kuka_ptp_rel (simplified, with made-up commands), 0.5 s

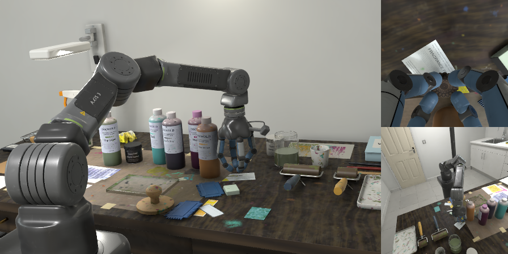R joints -12 64 -53 60 -132 -76 21, 637 -144 40, 0 0 -100, -57 82 0, 21, tips 0 -15 146, 17 0 147, 0 22 147, -23 0 147. Camera -646 -629 532, 87 42 -26, 42 -90 -8

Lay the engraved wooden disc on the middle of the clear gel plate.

PTP_REL {A1 -6.83, A2 -8.75, A3 -3.49, A4 14.52, A5 -2.25, A6 2.14, A7 -3.08}
GRIP(5.9)
